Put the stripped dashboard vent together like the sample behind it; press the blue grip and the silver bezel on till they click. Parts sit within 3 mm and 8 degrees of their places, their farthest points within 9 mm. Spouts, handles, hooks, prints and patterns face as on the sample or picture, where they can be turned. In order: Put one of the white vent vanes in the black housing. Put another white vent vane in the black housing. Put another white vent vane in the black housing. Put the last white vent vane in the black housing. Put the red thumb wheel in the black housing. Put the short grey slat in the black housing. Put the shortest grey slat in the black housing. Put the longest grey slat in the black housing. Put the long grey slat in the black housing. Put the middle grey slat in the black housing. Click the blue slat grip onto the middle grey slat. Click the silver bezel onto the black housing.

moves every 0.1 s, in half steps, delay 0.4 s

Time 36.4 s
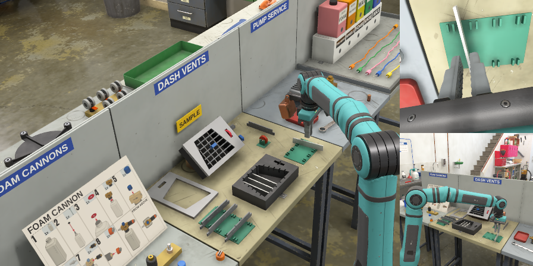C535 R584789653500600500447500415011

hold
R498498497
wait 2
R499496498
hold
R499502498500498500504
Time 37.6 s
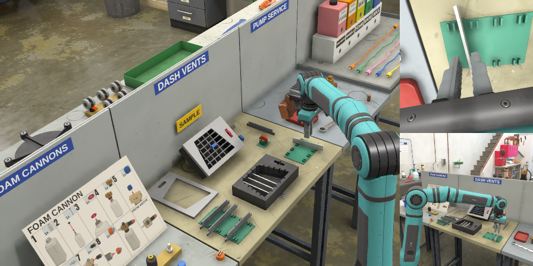C535 R583789653500600500447500415015

R499524498
hold
hold
R501498497
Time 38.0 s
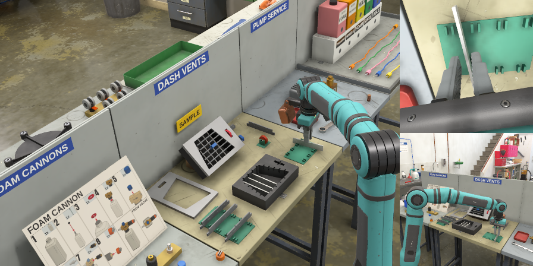C535 R583795653500600500448500415015

hold
hold
hold
R499498498500500500485
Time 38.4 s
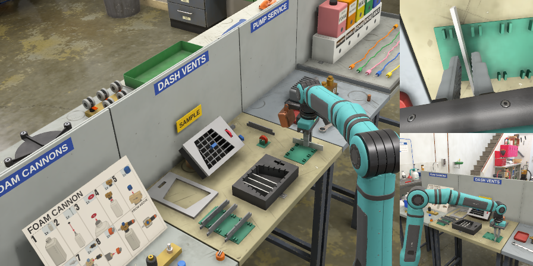C535 R583798653500600500448500415015

hold
hold
hold
hold
hold
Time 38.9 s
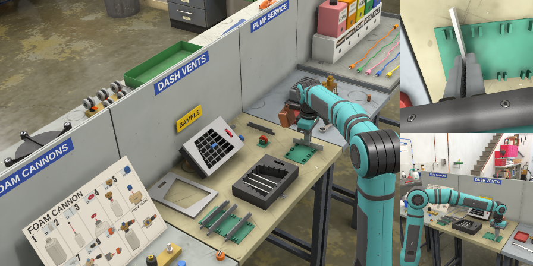C535 R583798653500600500448500415003

R500496496
R499478494
R494454490
R473442467500504500500
R446444439500506500500
R426458414500508500500
R414472403500506500500
R413482399500508500500
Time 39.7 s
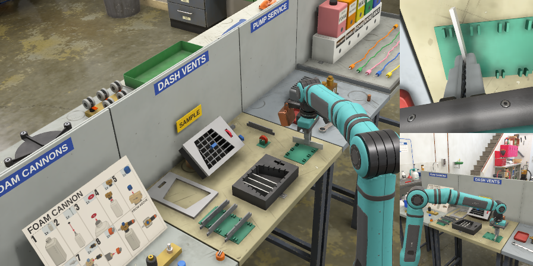C535 R583794652500600500448500415002

R411484399501508502500
R411486398499508503500
R411486399498508501500
R410486400498508501500
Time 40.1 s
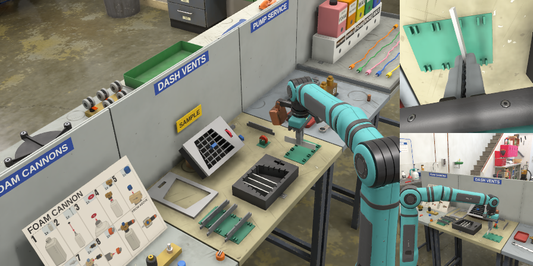C535 R571788640501600500445500417002

R415486401498508501500
R432498421
R455514446
R476520473498502501500
